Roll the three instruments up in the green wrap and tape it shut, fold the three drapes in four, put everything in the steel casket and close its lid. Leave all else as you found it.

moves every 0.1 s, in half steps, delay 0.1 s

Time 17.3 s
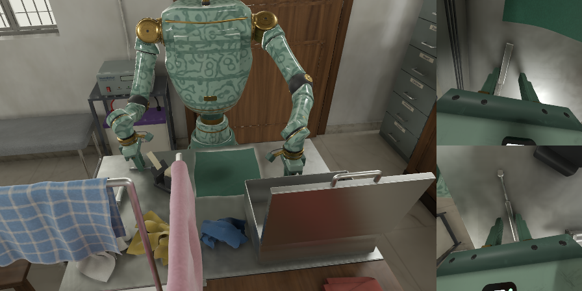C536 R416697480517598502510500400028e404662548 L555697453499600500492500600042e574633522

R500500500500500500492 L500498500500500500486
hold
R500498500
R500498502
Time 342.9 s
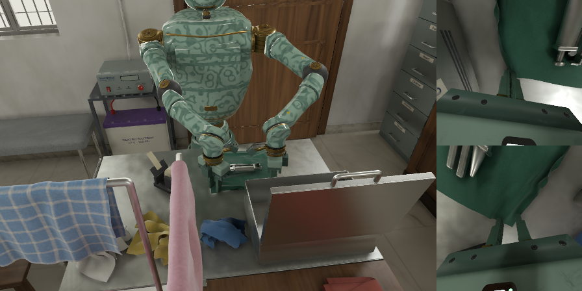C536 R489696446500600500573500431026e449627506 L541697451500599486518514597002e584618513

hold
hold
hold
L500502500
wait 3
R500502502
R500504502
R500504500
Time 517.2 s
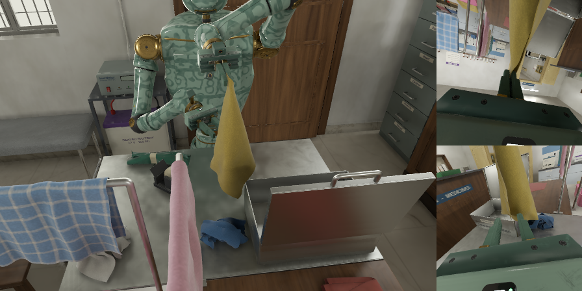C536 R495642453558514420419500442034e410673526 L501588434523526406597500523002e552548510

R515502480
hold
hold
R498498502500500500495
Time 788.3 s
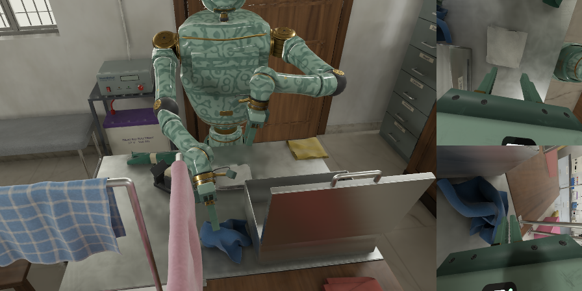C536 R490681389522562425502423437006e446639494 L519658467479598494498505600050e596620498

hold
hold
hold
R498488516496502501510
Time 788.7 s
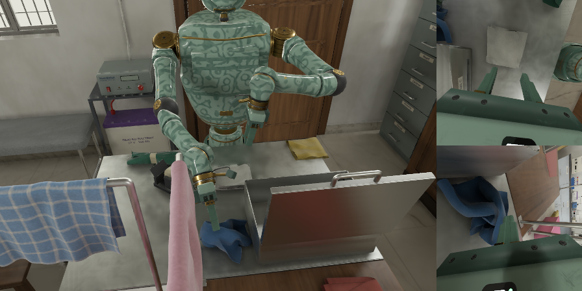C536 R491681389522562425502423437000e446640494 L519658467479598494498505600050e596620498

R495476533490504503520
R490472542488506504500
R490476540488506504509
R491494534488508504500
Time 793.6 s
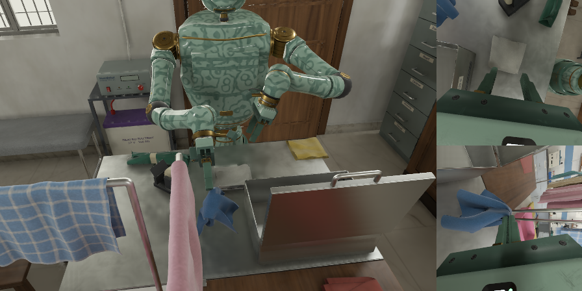C536 R487648398509552415501415448002e438644497 L521653467459591489489507599050e604625504

R498426514502500500500e502470486 L508486501497494521500
R496424515 L506486499497494521500
R494424517 L508484497497492519500
R497428521 L508484499499494518500
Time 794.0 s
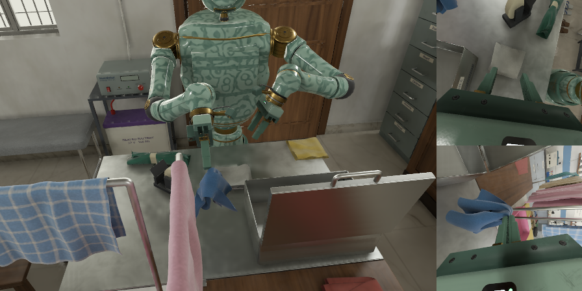C536 R486632401509553416501415447002e438639494 L522650467447583484483508598050e609629510

R497426523500498500500 L508482499499494518500
R498426525 L506482499497494519500
R495426523 L506482497497494521500
R495428523502498498500 L508482497497494521500
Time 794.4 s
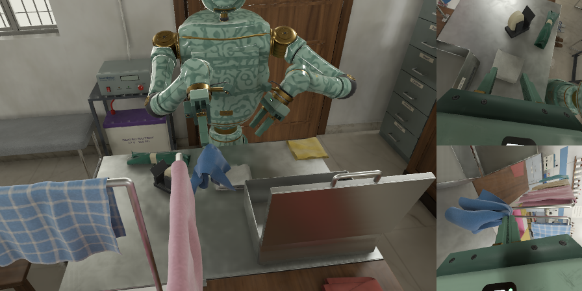C536 R485616406510553416502415447002e440633491 L524647466437575480477507597050e613632515

R497426523 L508482497497494519500
R497426523 L508482499497494519500
R496426525 L508484499497494519500
R496428527500498500500 L508482497497494519500
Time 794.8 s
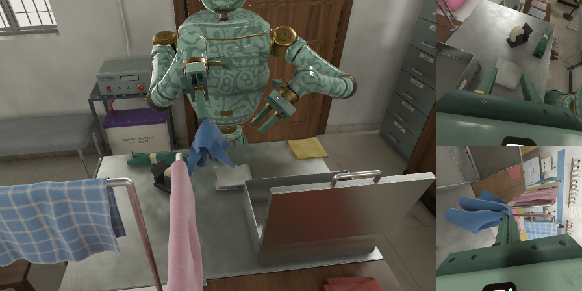C536 R485600411512553416501416446002e443626489 L526643465428564475472505596050e617635521

R495436537500496498500 L504482497499494518500
R495446547499496496500 L499484496498494516504
R493448551499496496500 L497486496498494516500
R496450553502496498500 L497484496496496517500e498522514
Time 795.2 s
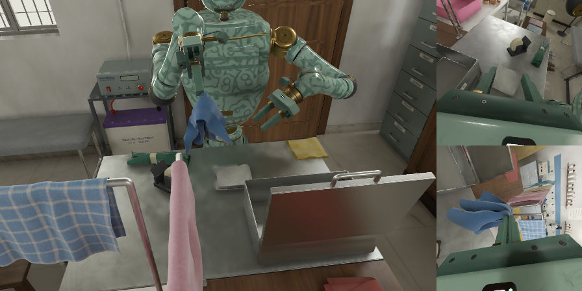C536 R484586419515553416501415447002e446620488 L527640464421554471467502594054e619637525

R496450555502496498500 L499484496496496517500
R496454553500496498500e522478499 L497486496498494514500
R495470551500496498500e506486499 L498490498499496508500
R497484549501496496500e488490498
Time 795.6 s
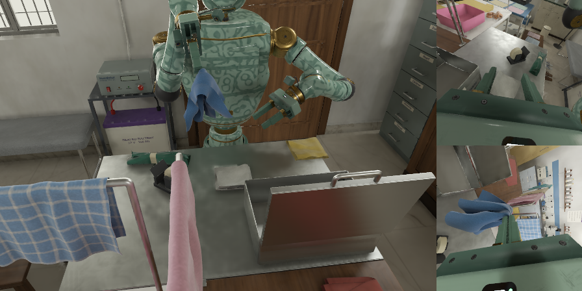C536 R483576431519552417502415447002e451616487 L526637463417545467463500593054e619641528

R498492545501496496500e465488495
R500496540502496498500e445480494
R500500526
R499500510
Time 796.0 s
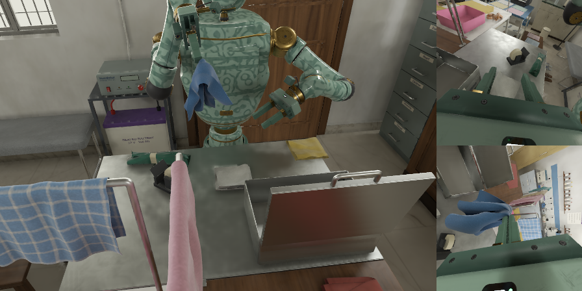C536 R482574440522552417501415447002e444613486 L526636463417544467463500593054e619641528

hold
hold
R498500502
hold
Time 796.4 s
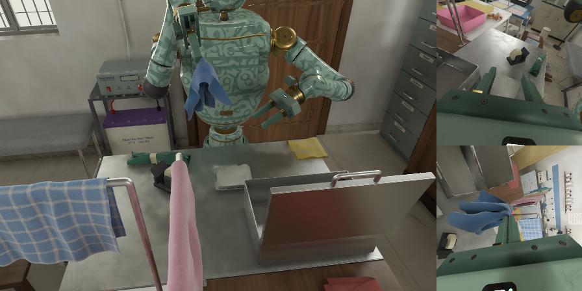C536 R483575440523552418501415447002e442612486 L526637463417544467463500593054e619641528

hold
hold
hold
hold
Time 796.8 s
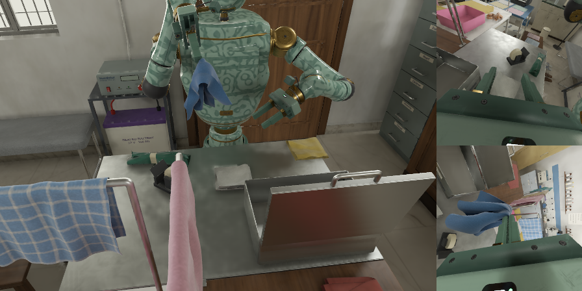C536 R482575441523552418501415447002e441612486 L526636463417544467463500593054e619641528

hold
hold
hold
hold
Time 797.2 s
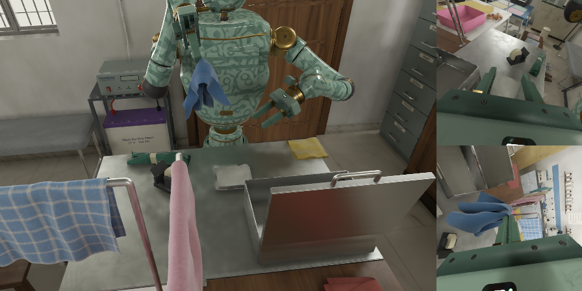C536 R482575441523552418501415447002e441612486 L526636463417544467463500593054e619641528

hold
hold
hold
hold
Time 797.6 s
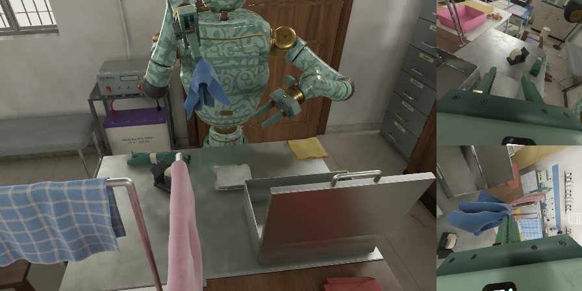C536 R482575441523552418501415447002e441612486 L526636463417544467463500593054e619641528

hold
hold
hold
hold
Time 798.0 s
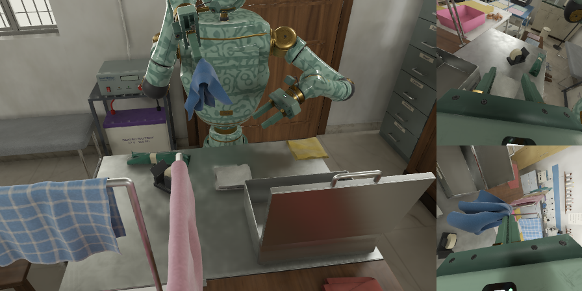C536 R482575441523552418501415447002e441612486 L526636463417544467463500593054e619641528

hold
hold
hold
hold
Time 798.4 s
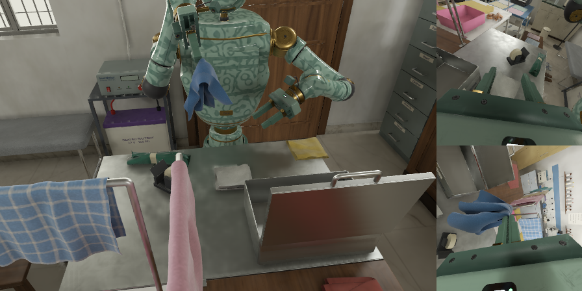C536 R482575441523552418501415447002e441612486 L526636463417544467463500593054e619641528

hold
hold
hold
hold
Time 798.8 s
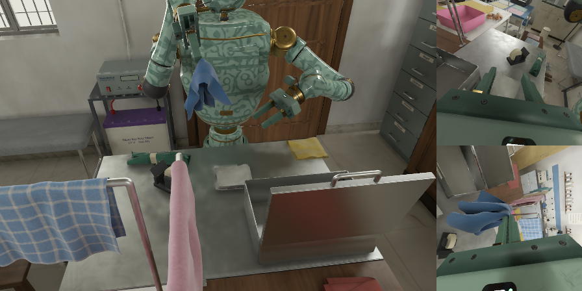C536 R482575441523552418501415447002e441612486 L526636463417544467463500593054e619641528

hold
hold
hold
hold
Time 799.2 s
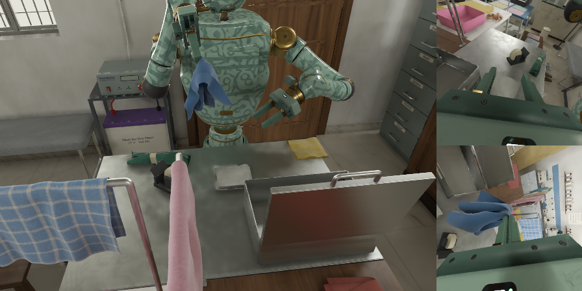C536 R482575441523552418501415447002e441612486 L526636463417544467463500593054e619641528

hold
hold
hold
hold
hold
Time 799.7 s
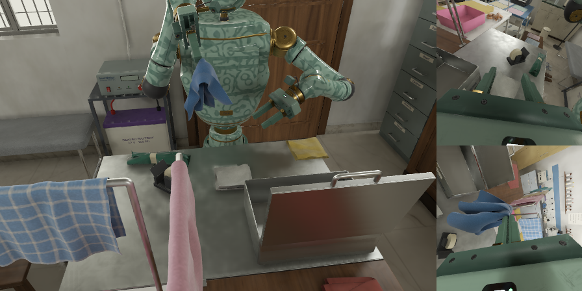C536 R482575441523552418501415447002e441612486 L526636463417544467463500593054e619641528

hold
hold
L489494494495500511503
L480490485491500522505
L475490481490502526500
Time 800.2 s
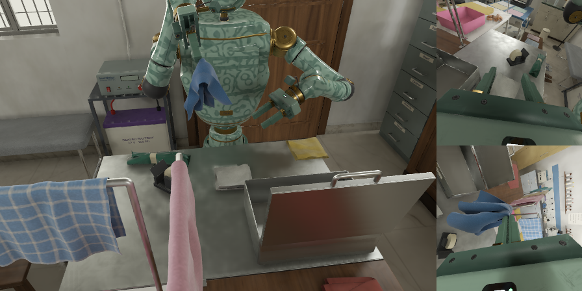C536 R482575441523552418501415447002e441612486 L525636463415541467463500593058e618642528

L475488481490502528500
L475488481490500528500
L475488483490500526503
L477488483490500526500
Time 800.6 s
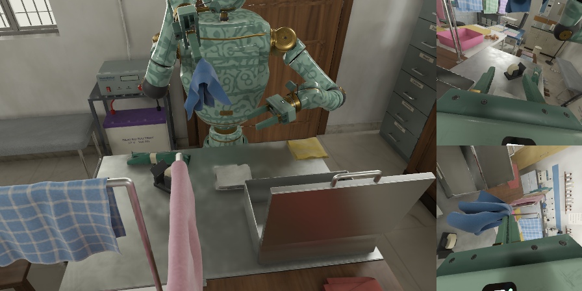C536 R482575441523552418501416447002e441612486 L520634458409521465464499593059e611652529

L477488483490502526500
L475486483490502526500
L473486484490500526504
L473484484490500526500
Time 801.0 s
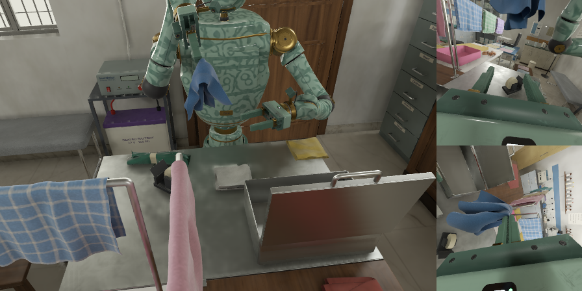C536 R482575441523552418501416447002e441612486 L515631454406500466466500594062e601660529

L473484484490500526500
L473484484492500527500
L473484484492502527504
L475482483490502526500
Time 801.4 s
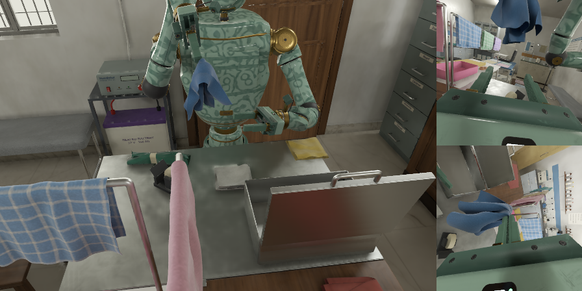C536 R482575441523552418501416447002e441612486 L509628450408479467466500594066e587668529

L478484485491500523500
L487490492494500515500
hold
hold
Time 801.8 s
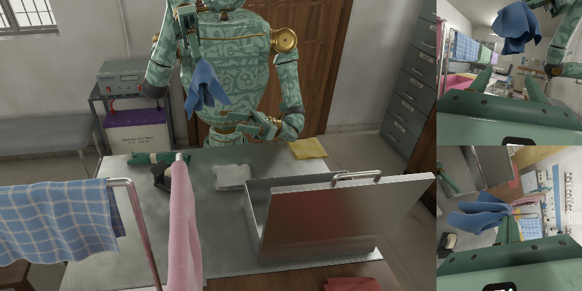C536 R482575441523552418501416447002e441612486 L505625447413462469467500594070e574671528

L500500502
hold
hold
hold
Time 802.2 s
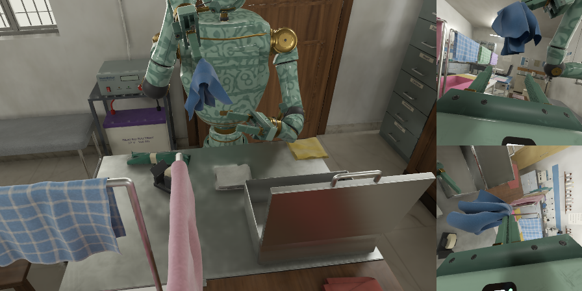C536 R482575441523552418501415447002e441612486 L505625447413462469467500594070e574671528

hold
hold
hold
hold
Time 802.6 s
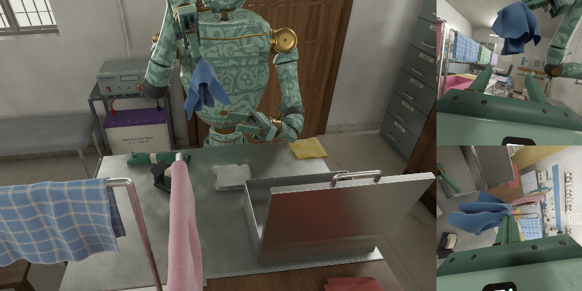C536 R482575441523552418501415447002e441612486 L505625447413462469467500594070e574671528

hold
hold
hold
hold
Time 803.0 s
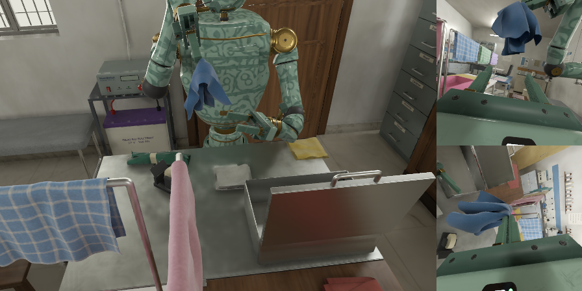C536 R482575441523552418501415447002e441612486 L505625447413462469467500594070e574671528

hold
hold
L507482519501504496495
L514466540503508492500
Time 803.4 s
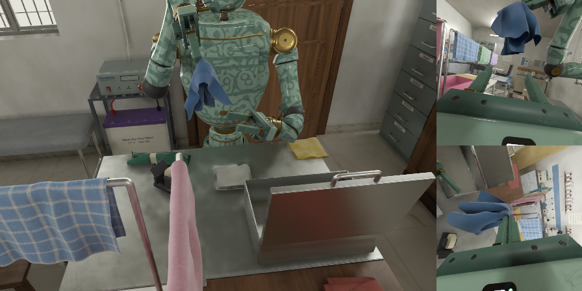C536 R482575441523552418501415447002e441612486 L505625447413462469467500594070e574671528

L519460548503512490495
L517462546503512492500
L508462541503510492495
L499462536503508493500
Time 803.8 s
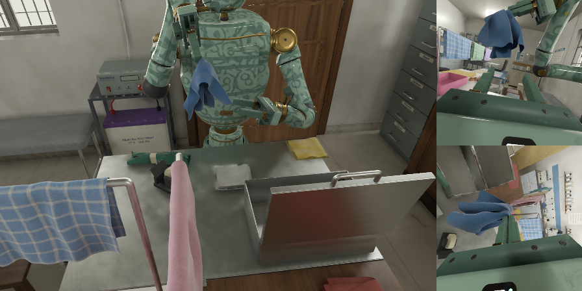C536 R483575441523552418501415447002e441612486 L509617457408470476474500597055e585668528

L497464533501508494495
L496466531501508494500
L497478519501506496495
L499492506
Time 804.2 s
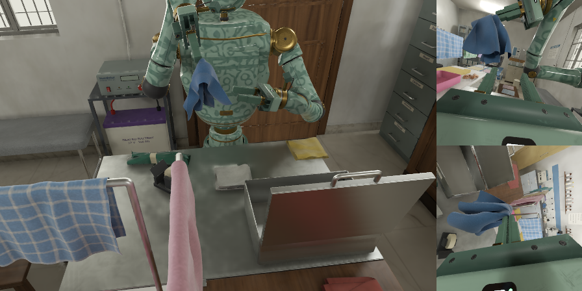C536 R482575441523552418501415447002e441612486 L508610463406474480479499598050e593663526

hold
hold
hold
hold
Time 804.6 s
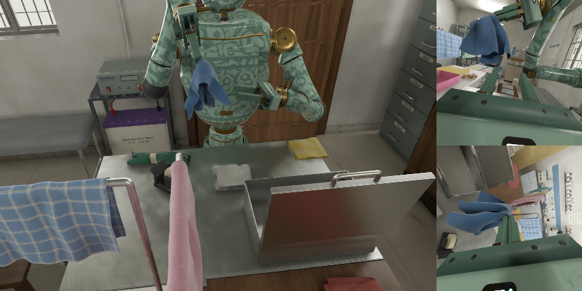C536 R482575441523552418501415447002e441612486 L508609464405475481480499598045e593662525

hold
hold
hold
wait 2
L490500499496496513500
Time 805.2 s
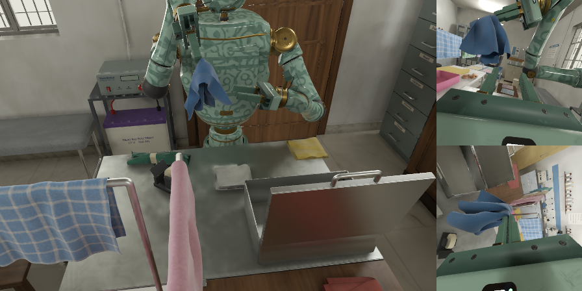C536 R482575441523552418501415447002e441612486 L508609464405475481480499598045e593662525

L482502499492494527500
L479504497492492531500
L481504497492492529500
L483504496490494532500
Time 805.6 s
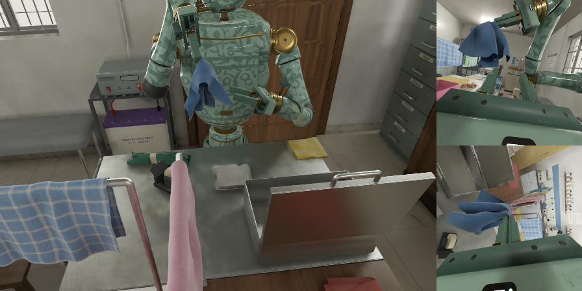C536 R482575441523552418501416447002e441612486 L505610463411460479477500597045e582670530

L483504496490494532500
L482504499492492531500
L482504499494492527500
L490502499496496517500
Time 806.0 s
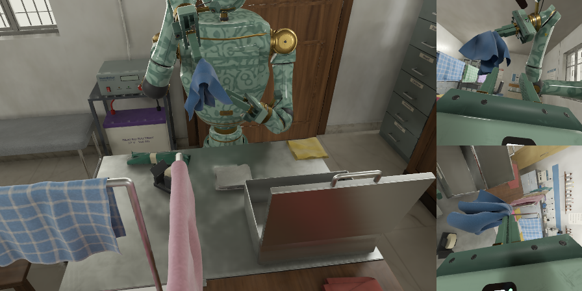C536 R482575441523552418501416447002e441612486 L501611462424439478471501596045e562676537

hold
hold
hold
hold
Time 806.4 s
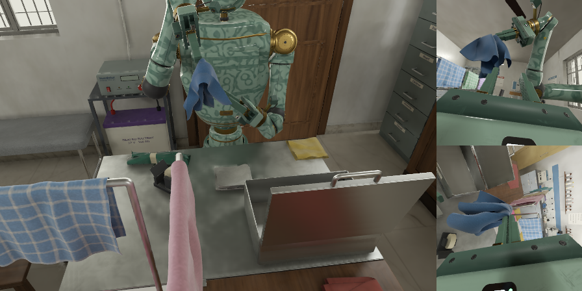C536 R482575441523552418501415447002e441612486 L500611462430433477469500595045e555677539

hold
hold
hold
hold
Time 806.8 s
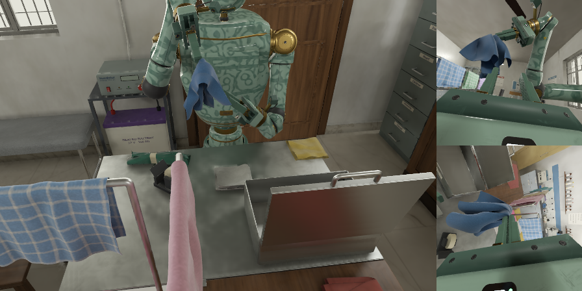C536 R482575441523552418501415447002e441612486 L500611462429433477469500595045e555677539

hold
hold
hold
hold
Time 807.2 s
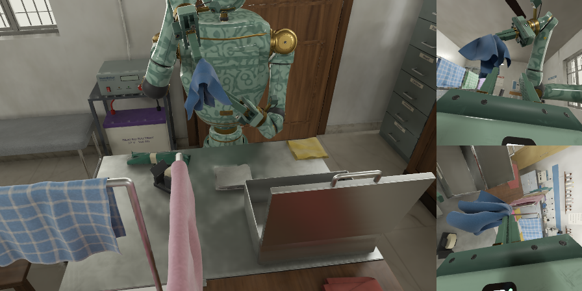C536 R482575441523552418501415447002e441612486 L500611462429433477469500595045e555677539

hold
hold
hold
hold
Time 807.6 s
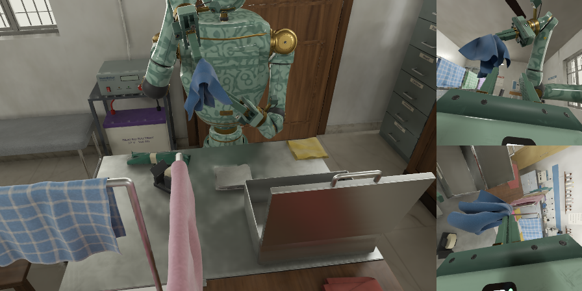C536 R482575441523552418501415447002e441612486 L500611462429433477469500595045e555677539

hold
hold
hold
hold
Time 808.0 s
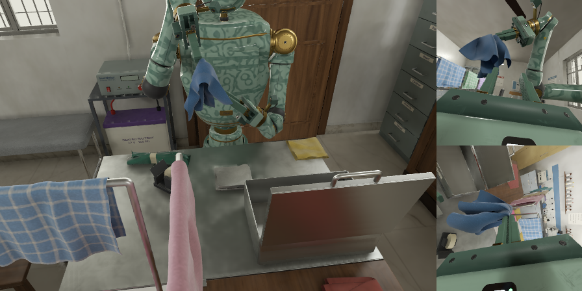C536 R482575441523552418501415447002e441612486 L500611462429433477469500595045e555677539

hold
hold
hold
hold
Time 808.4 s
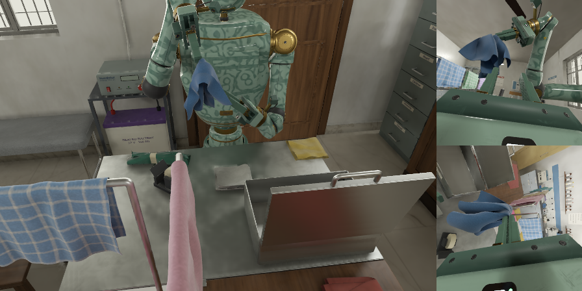C536 R482575441523552418501415447002e441612486 L500611462429433477469500595045e555677539

hold
hold
hold
hold
